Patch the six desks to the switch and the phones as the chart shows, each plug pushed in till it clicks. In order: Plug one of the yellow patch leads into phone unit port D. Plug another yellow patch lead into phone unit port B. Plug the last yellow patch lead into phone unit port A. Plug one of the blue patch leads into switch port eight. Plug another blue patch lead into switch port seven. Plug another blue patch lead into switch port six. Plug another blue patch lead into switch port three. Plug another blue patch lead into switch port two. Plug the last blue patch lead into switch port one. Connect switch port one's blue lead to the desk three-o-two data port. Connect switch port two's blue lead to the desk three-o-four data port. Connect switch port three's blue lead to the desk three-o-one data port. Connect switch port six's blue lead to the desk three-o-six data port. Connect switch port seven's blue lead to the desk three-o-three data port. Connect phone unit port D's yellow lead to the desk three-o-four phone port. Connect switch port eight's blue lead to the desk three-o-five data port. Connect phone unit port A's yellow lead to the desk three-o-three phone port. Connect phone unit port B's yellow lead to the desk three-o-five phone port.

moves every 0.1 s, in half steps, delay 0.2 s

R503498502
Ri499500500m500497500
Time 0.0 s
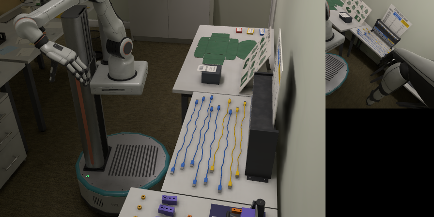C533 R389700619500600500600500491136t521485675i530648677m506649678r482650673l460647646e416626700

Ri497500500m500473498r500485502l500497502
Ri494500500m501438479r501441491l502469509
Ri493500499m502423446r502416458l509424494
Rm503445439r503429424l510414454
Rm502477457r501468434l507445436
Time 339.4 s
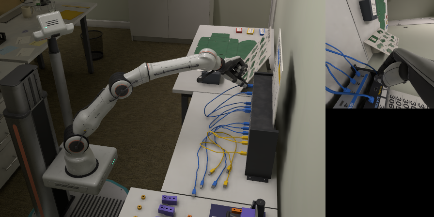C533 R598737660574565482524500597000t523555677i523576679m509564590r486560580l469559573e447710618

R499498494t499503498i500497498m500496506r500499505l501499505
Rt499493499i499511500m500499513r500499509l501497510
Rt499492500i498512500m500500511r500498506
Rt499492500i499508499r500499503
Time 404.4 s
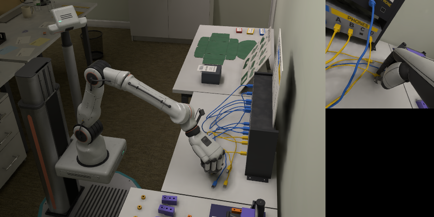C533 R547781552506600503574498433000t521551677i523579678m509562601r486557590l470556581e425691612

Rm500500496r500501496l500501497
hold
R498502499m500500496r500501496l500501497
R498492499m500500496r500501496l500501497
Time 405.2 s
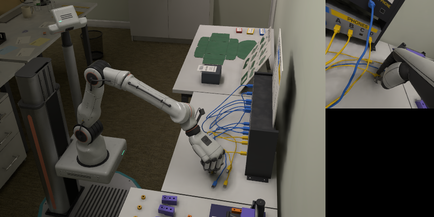C533 R547779552506600503574498433000t521551677i523579678m509562591r486559581l469559573e425691613

R482480491500470500500m500501499r500502499
R480484490500466500500
R480484490500466500500
R478484491501466498500
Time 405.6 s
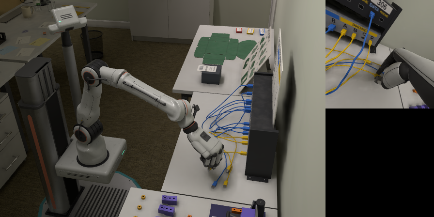C533 R544773551505600503584498445000t521551677i523579678m509564589r486560580l469560572e422690612

R479488492501466498500
R481494488502464501500
R482502487502464501500
R484510485502464501500
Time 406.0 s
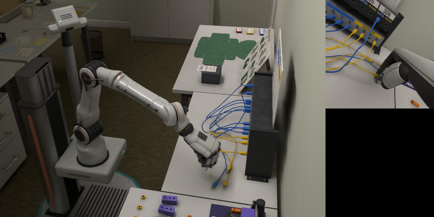C533 R540770549504600503595497469000t521551677i523579678m509564589r486561579l469560572e420690610

R484514485501466498500
R485518486501468498500
R485522486500470500500
R489528491502480501500
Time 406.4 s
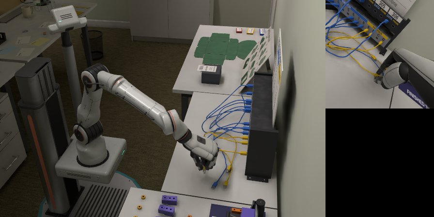C533 R537772546503600504600497495000t521552677i523579678m509564589r486561579l469560572e423692605

R495530497502490501500
R497524498
R497516501
R497506501
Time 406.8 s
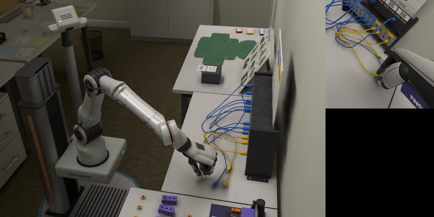C533 R535778544502600505599498511000t521552677i523579678m509564589r486561579l469560572e426694600

R499502502
hold
hold
hold
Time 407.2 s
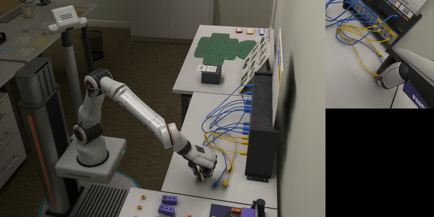C533 R535780544502600505599498511000t521552677i523579678m509564589r486561579l469560572e427695600

hold
R499498502
R498498503
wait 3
Rt501511497i501490497
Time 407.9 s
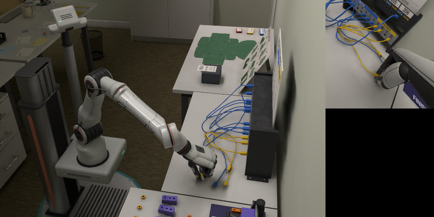C533 R535780545502600505599498511000t521552677i523579678m509564589r486561579l469560572e427694600

Rt500502500i500498500
Rt500499500i500501500
Rt500498500
Rt500498499i500501499
Rt500498500i500502500
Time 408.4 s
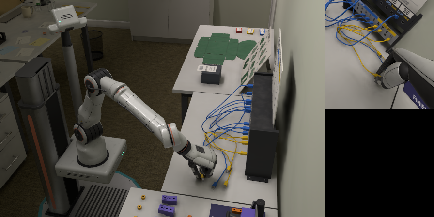C533 R535780545502600505599498511001t521550677i523580679m509564589r486561579l469560572e427695600

Rt500493500i499509500m500498504r500498503l501498503
Ri499509500m500499506r500496505l500498505
Rt501496500i499506500m499498511r500497509l501497509
Rt501500500r500500506
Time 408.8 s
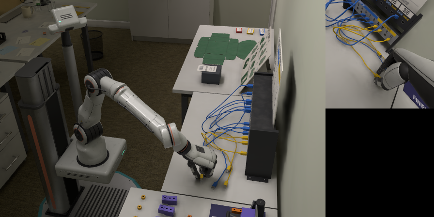C533 R535780545502600505599498511006t521547677i523583678m509564590r486561580l469559572e427695600

Rt500501500m499501506r500499504l500500504
Rm500500503r500500503l500500502
Rm500500503r500500503l500500503
Rm500500503r500500503l501499503
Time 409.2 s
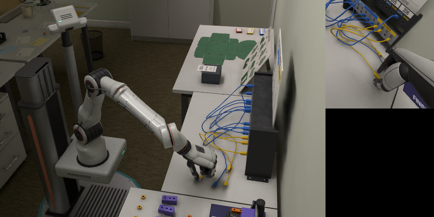C533 R535780545502600505599498511012t522543677i522590678m509562600r486558589l469556581e427695600

Rm500500503r500500503
R500492500m500500503r500499502
R499476502
R498466503494502501500t500497500i500503500m499500501
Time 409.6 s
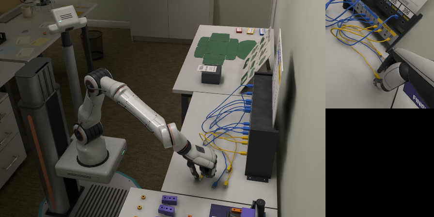C533 R535780545502600505599498511012t521543677i522590678m509562604r486558592l470556584e427695600

R499468509483508504500t500491500i500509500
R503476514473514504500t500490500i500510500
R503480518469516504500
R503482518466516505500
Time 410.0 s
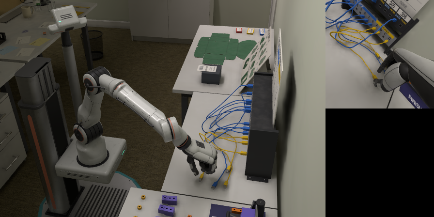C533 R535775545500600500600500508016t521540677i522592678m508562606r486557593l470555584e425693603

R504484517465516506500
R504486517466516505500
R504492517466516505500
R504496517466516505500
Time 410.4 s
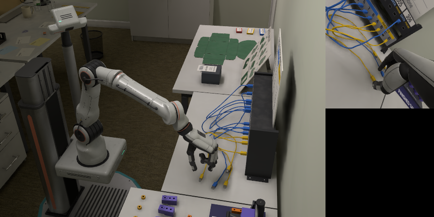C533 R535771547495597477600504495027t521533677i522600678m508562606r486557593l470555584e419690612

R505500515466516505500
R505504515467514507500i499500500m501500500
R505508515467514507500
R505512515465516506500
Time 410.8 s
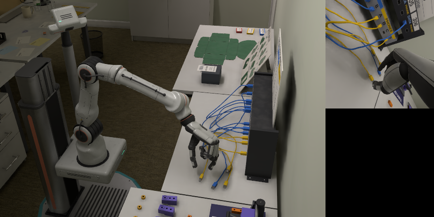C533 R536770549488589455598504482027t521533677i522600678m508562606r486557593l470555584e417689617

R506512513465518506500
R504510512468516506500
R504510509473512504500
R501506506481508504500
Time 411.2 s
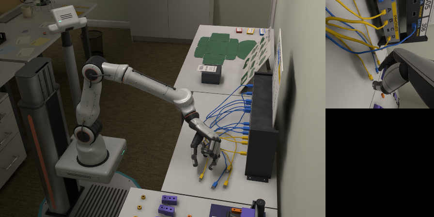C533 R537771551477575438595503469027t521533677i522600678m509562606r486557593l470555584e422690619

R501502503489504502500
hold
hold
hold
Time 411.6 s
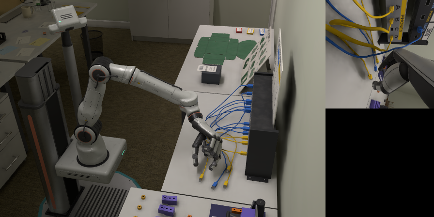C533 R537772552471565429593500462027t521533677i522600678m509562606r486557593l470555584e427691621

hold
R497500498
hold
hold
hold
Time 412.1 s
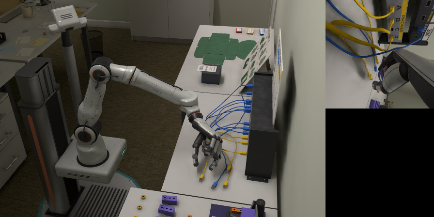C533 R537772552471564429593500462027t521533677i522600678m509562606r486557593l470555584e428691621

R496502495t501502500i500497500
R495508490t501506500i500493500
R494512487500502500500t500506500
R494512487t500505500i500493500
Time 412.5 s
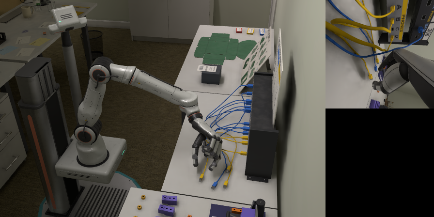C533 R537773551471564429593500462026t521533677i522600679m509562606r486557593l470555584e428691620

R495512490t500505500i500494500
R495514490t500501500i500498500
R495514492t500506498i500494498m500500499
R496514495t500503500i500499500m499500500
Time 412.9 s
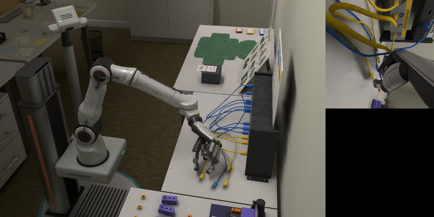C533 R536775548471564429592500462015t522540677i522591679m509562606r486557593l470555584e429692620

R497516498
R498516499
R498514499
R498512499
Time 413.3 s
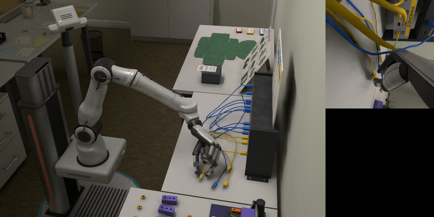C533 R536779547471564429592500462010t522544677i522589678m509562605r486557593l470555584e430692619

R498508499
hold
Ri499501499
Ri500501499
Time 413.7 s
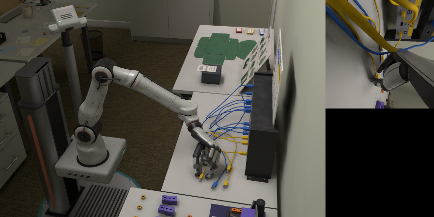C533 R536781547471564429592500462010t521544677i522589679m508562605r486557593l470555584e431692619

hold
R496500500t501500499
Rt501504499i500499500
Rt501505500i501497501
R498500499t500504500
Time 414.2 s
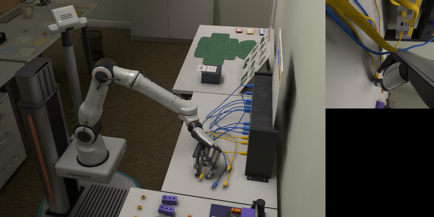C533 R536782547471564429592500462010t521544677i522589678m508562606r486557593l470555584e431692619

Rt500503500i500496500
Rt500504500i500493499
hold
Rt500503500i501494500
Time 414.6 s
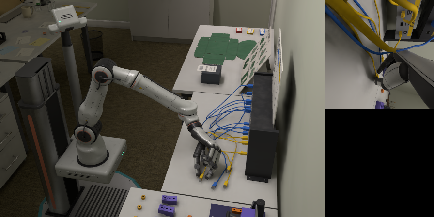C533 R536781547471564429592499462005t521549676i522587679m508562606r486557593l470555584e431692619

Rt500504500i501495500
Rt500502499i500497499
Rt501510497i502490496m501500496r500501497l501500498
Rt502517494i503483493r500500496l501501496
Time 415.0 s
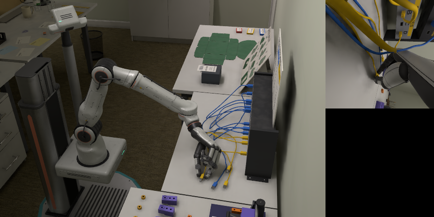C533 R536781547471564429592499462000t521552677i522583679m508562606r486557593l470555584e431692619

Rt502518494i503481493m500500495r500500496
Rt502518494m500500495r500500496l501501496
Rr500500496l501501497
Rm500500496r500501496l500501497
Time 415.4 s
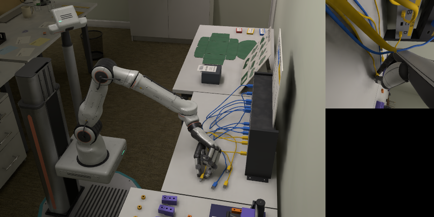C533 R536781547471564429592499462000t522553676i523581678m509562602r486557590l470556581e431692619

Rm500500496r499501496l500501497
hold
R496498500m500500496r499501496l500501497
R497488501m500500496r500501496l500501497
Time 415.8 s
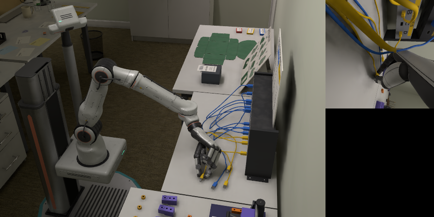C533 R536781547471564429592499462000t522554676i523581678m509563597r486558585l470558577e431692619

R496476502501500503500t502515495i503484495m500500496l500501497
R487462509498496506500t501509497i502490497m500501496r500502498l500501498
R474460519495490511500t500507498i501492498
R459468531491484518500r499502499
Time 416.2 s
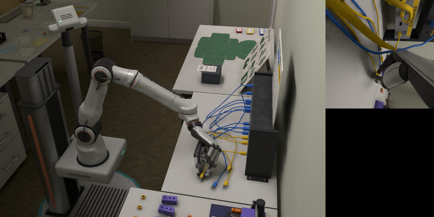C533 R536779547470564429592500462000t522553676i523581678m509563592r486559581l469559573e430692619

R449478536488480523500t501509498i501491497
R444482540486478526500t501511497i502489496
R443484542486478529500t501513496i502487495
R445484541487478527500t502515495i503485495
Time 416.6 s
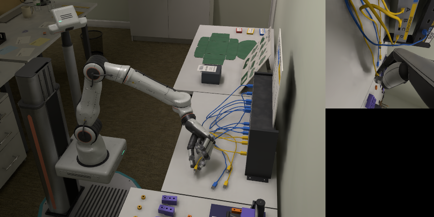C533 R528772553472555422596510472000t521553676i523581678m509564589r485561579l469560572e420689622

R448484541487478527500t502517494i503484494
R455482540489480529500t502519493i503482493
R466480542489480529500t502518494
R475478543487480527500
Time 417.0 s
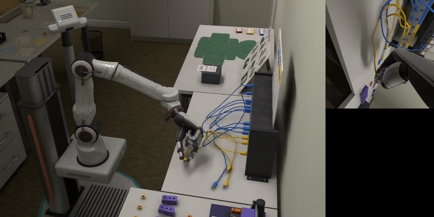C533 R517768561477541412596527488000t522554676i523581678m509564589r485561579l469560572e406687624

R483478541487480527500
R492474542487478527500
R499472542487478527500
R505472544487480527500
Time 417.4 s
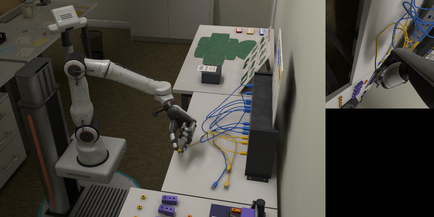C533 R511762570485528405589546499000t521554676i523581678m509564589r485561579l469560572e398687624

R512472545487480527500
R513470544487478527500
R511468542487478527500
R511470542487478527500
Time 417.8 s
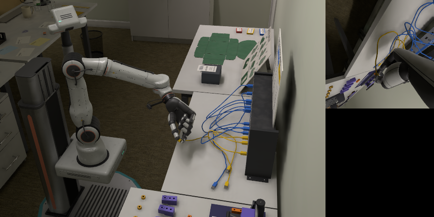C533 R513756580497516401577563508000t521554676i523581678m509564589r485561579l469560572e396687624

R511470542487478527500
R511468542486478526500
R512468541486478526500
R512468541487478527500
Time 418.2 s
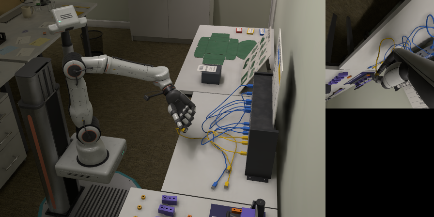C533 R516749590513507401560579513000t521554676i523581678m509564589r485561579l469560572e396687624

R515470540487480527500
R525472535486478526500
R537474528486478526500
R555478521487478525500
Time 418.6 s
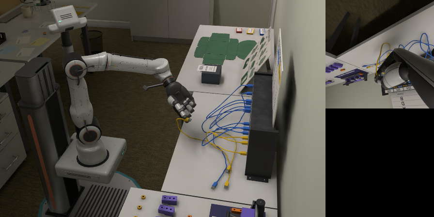C533 R520742599529501404541590513000t521554676i523581678m509564589r485561579l469560572e398687624

R574484514487478525500
R591492503488480523500
R600496495489482521500
R604500490490482520500
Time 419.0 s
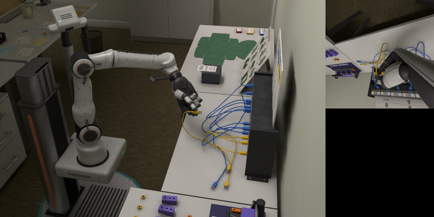C533 R533737605545499411520598508000t521554676i523581678m509564589r485561579l469560572e407687627

R597502488492484516500
R580500489492486512500
R555500492496490507500
R527498496498494503500
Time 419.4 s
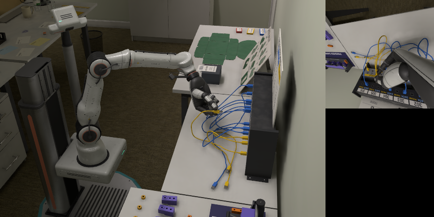C533 R556737603555501417503600503000t521554676i523581678m509564589r485561579l469560572e425691632

R505496496
R497496498t502516495i503484494
Rt501510497i502489497m500500499r500501499
Rt501508498i501491498
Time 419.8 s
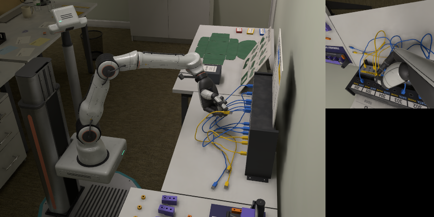C533 R564738603558501419499600501000t521554676i523581678m509564589r485561579l469560572e431693633

R507498497501498498500
R522498495i501490497
R542500489504500498500t501509498
R563500486505500496500
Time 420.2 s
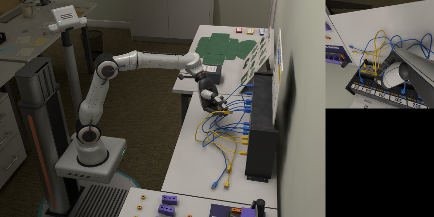C533 R565737603559501420500600501000t521553676i523581679m509564588r486561579l469560572e431693633

R566498485505498496500
R551498490505498496500t501512496i502487496m500500501
R530496493t501514495i502485495
Rt502516494i503483494
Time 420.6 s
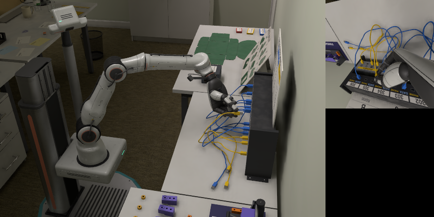C533 R577738600559502419501600504000t521553677i523581679m509564588r486561579l469560572e441698633

R501496498t502518494i503481493
Rt502519493i504479492
R499498497501500498500t502520493i503478492
hold
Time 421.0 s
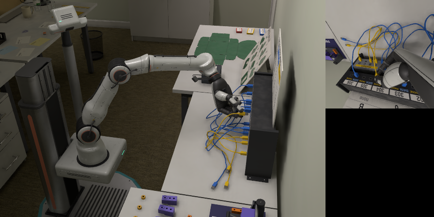C533 R581738600560503420502600505000t521554676i523581679m509564589r486561579l469560572e445699633

hold
R505496496
R511498493500504500500
R514498492
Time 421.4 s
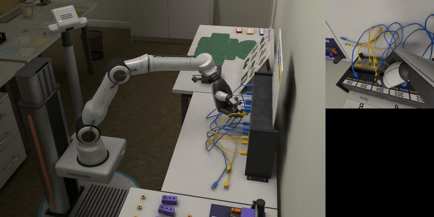C533 R581738599560502420503600505000t521554676i522581679m509564589r486561579l469560572e444699633

R513496491
R510496492
R509496494
hold
